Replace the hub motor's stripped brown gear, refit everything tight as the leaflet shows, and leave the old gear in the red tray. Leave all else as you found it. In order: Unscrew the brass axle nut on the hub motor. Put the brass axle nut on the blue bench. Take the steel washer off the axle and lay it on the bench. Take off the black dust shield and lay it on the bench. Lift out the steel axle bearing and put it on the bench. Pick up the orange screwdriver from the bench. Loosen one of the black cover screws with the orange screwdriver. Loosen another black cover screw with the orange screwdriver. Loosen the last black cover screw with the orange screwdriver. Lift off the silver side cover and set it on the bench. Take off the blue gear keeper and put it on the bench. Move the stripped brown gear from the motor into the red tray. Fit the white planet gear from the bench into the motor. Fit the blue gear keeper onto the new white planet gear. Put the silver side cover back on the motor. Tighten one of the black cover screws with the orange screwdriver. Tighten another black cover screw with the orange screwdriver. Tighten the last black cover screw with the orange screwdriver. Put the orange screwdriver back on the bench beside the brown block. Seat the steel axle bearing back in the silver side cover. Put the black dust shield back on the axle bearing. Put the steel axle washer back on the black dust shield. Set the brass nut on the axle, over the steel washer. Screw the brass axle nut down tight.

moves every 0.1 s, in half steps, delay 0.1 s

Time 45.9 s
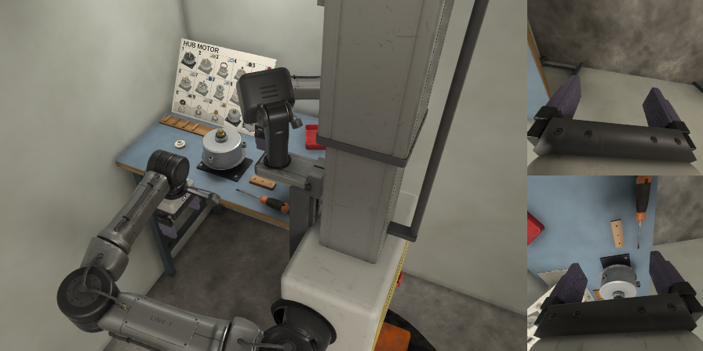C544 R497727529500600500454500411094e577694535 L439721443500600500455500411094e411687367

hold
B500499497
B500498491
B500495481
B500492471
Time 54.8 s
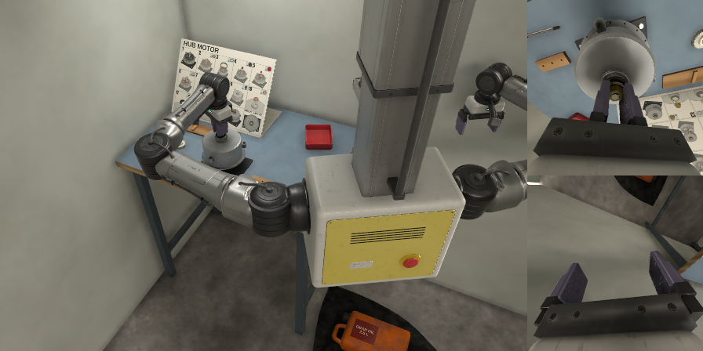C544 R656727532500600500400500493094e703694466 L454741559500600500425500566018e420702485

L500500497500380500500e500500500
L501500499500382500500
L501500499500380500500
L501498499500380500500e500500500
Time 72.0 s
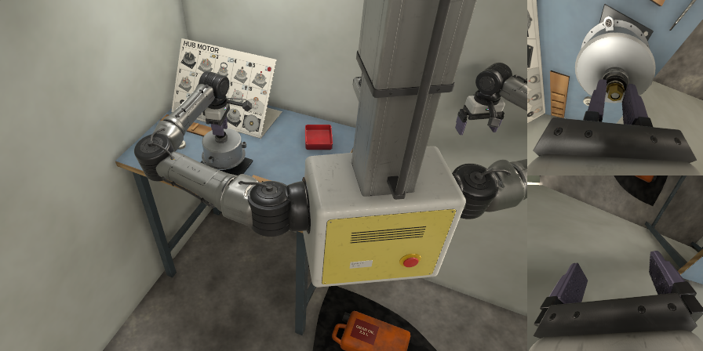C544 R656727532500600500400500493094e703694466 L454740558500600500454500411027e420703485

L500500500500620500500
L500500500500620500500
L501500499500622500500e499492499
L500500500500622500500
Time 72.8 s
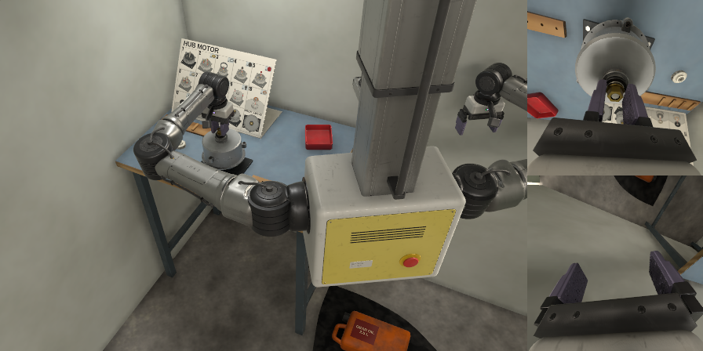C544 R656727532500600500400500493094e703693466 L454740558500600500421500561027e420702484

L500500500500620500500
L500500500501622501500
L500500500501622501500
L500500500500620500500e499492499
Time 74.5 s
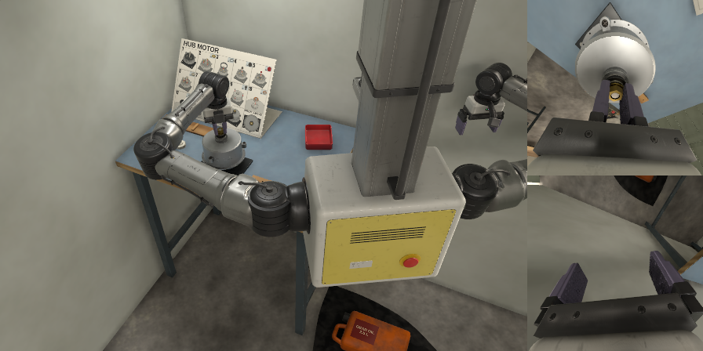C544 R656727532500600500400500493094e703694466 L454740558500600500598500520018e420701485

hold
L500500500500492500500e499490499
L500500500500452500500
L500500500500408500500
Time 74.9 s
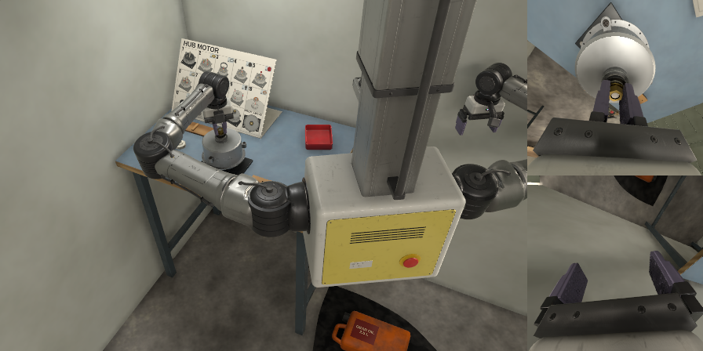C544 R656727532500600500400500493094e703694466 L454740558500600500594500533018e420700485

L500500500500384500500
L500500500500380500500
L500500500500380500500e500500500
L500500500500380500500
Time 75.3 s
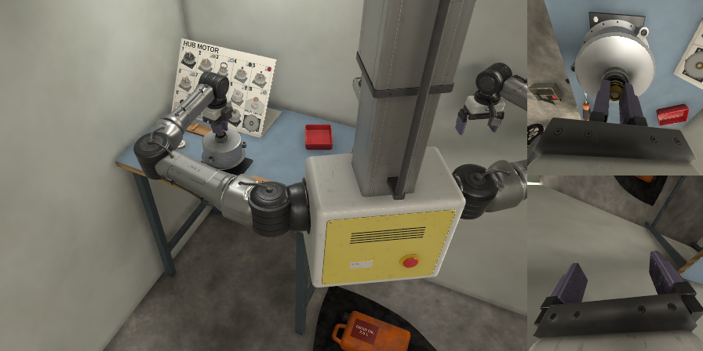C544 R656727532500600500400500493094e703694466 L454740558500600500537500593018e420701484

L500500500500380500500
L500500500500378500500e500500500
L500500500500378500500
L500500500500380500500
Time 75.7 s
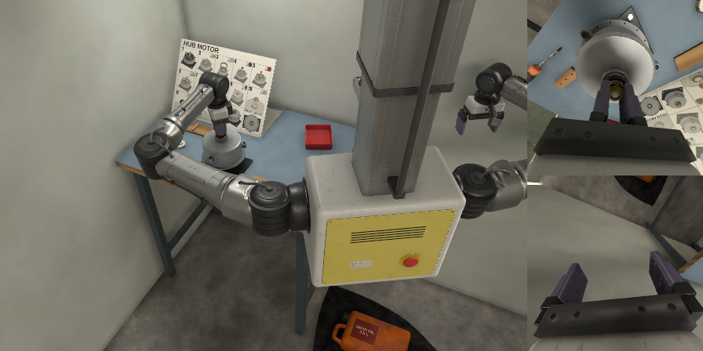C544 R656727532500600500400500493094e703693466 L454740558500600500452500588018e420701484

L500500500500380500500
L500500500500380500500e500500500
L500500500500380500500
L500500500500380500500
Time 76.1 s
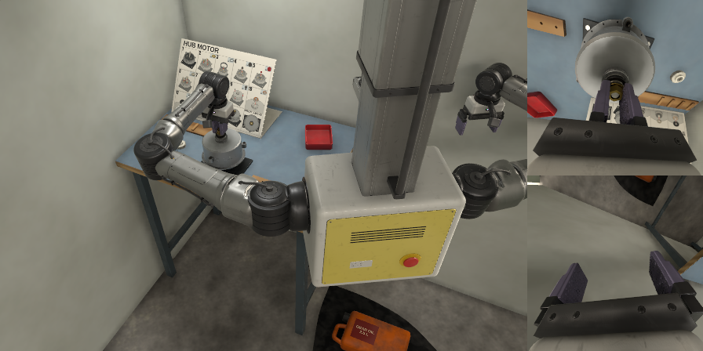C544 R656727532500600500400500493094e703693466 L454740558500600500402500520018e420702485

L500500500500380500500e500500500
L500500500500378500500
L501500499500380500500
L501500499500380500500e500500500
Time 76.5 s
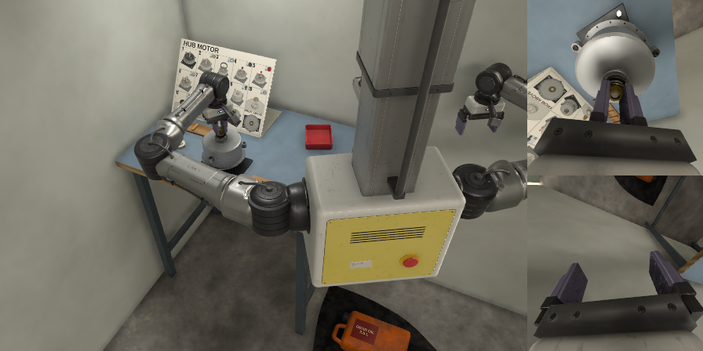C544 R656727532500600500400500493094e703694466 L454740558500600500421500438018e420703485

L501500499501380499500
L501500499501380499500
L501500499500378500500e500502500
L500500500500378500500
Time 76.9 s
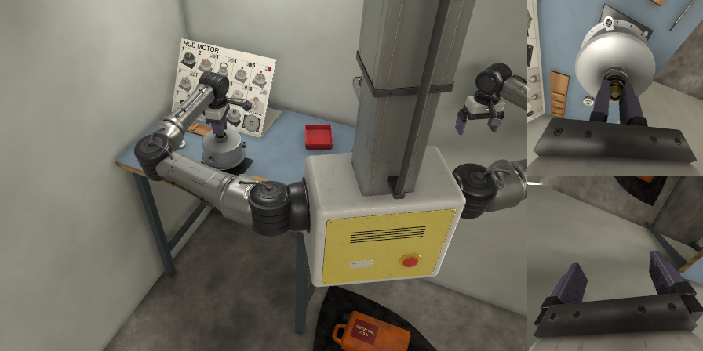C544 R656727532500600500400500493094e703693466 L454740558500600500497500400018e420703485

L500500500501380499500
L500500500500388500500e500500500
L500500500500428500500
L500500500500472500500
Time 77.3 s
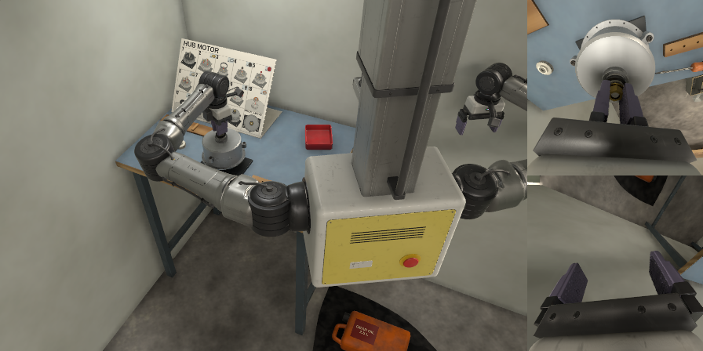C544 R656727532500600500400500493094e703694466 L454740558500600500565500424018e420703485

hold
hold
L500500500500500500510
L500500500500500500509
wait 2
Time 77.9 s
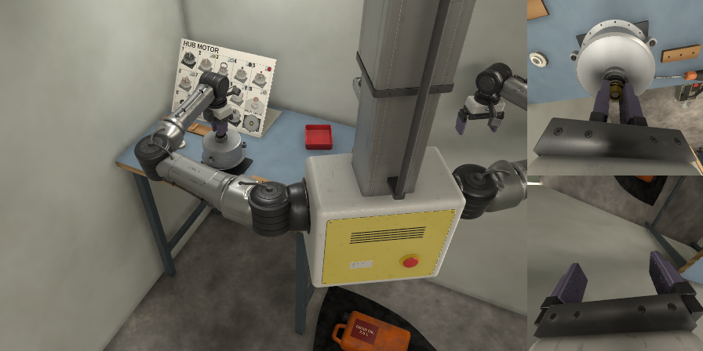C544 R656727532500600500400500493094e703694466 L454740558500600500567500426020e420703485

hold
hold
L500500500500508500500
L500500500500550500500
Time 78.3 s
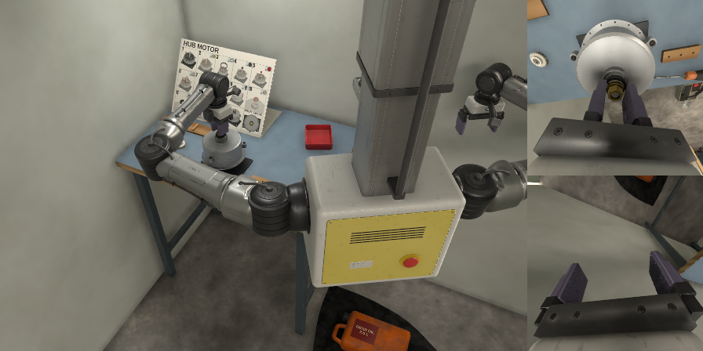C544 R656727532500600500400500493094e703694466 L454740558500600500567500425027e420703485

L500500500500594500500
L500500500500616500500e499492499
L500500500500620500500
L500500500500620500500
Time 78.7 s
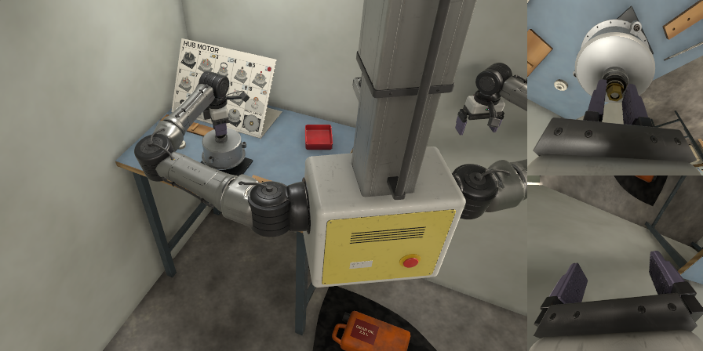C544 R656727532500600500400500493094e703694466 L454740558500600500506500400027e420702485

L500500500500620500500
L500500500500620500500
L500500500500620500500e500496500
L500500500500620500500
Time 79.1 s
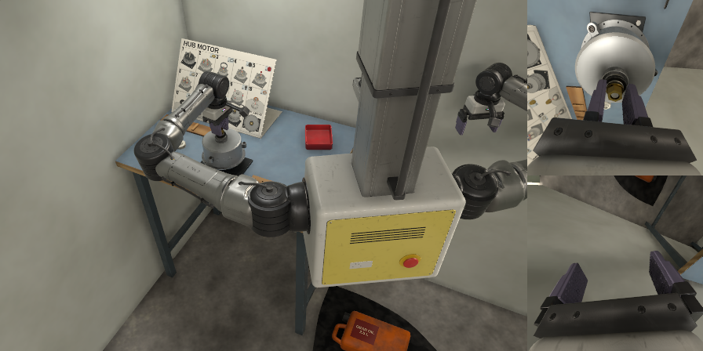C544 R656727532500600500400500493094e703694466 L454740558500600500428500431027e420702484

L500500500500620500500
L500500500500620500500e499494499
L500500500500620500500
L500498500500620500500
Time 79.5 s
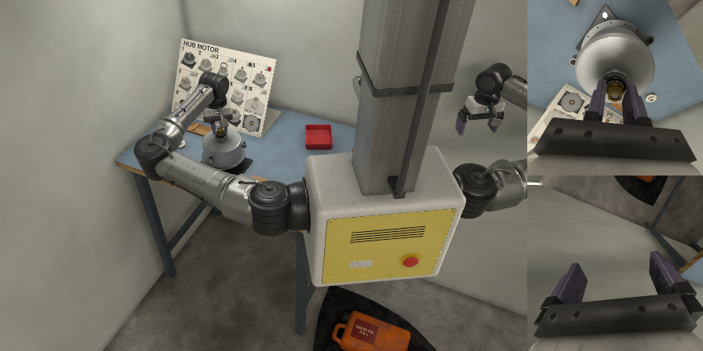C544 R656728532500600500400500493094e703694466 L454740558500600500401500510027e420701484

L500500500500622500500
L500500500500620500500
L500500500501620501500e499492499
L500500500501620501500
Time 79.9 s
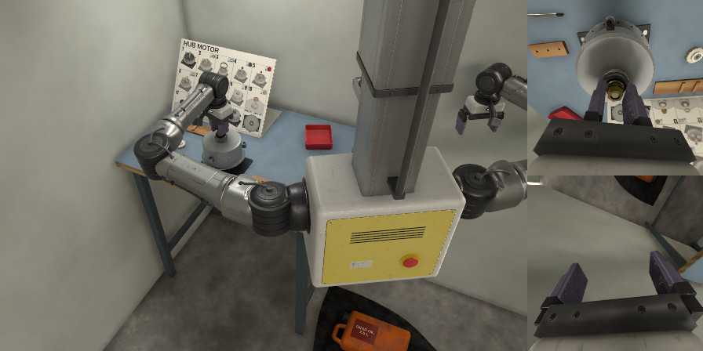C544 R656727532500600500400500493094e703694466 L454740558500600500444500583027e420701484

L500500500500620500500
L500502500499622501500
L500500500500622500500
L500500500500620500500e500496500
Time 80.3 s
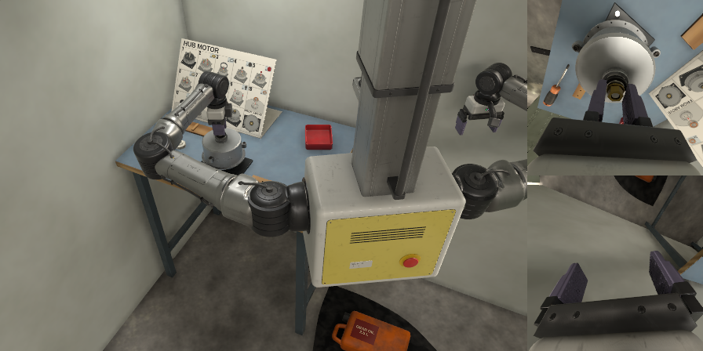C544 R656727532500600500400500493094e703694466 L454740558500600500528500596027e420702485

L500500500500620500500
L500500500500620500500
L500500500500612500500
L500498500500572500500
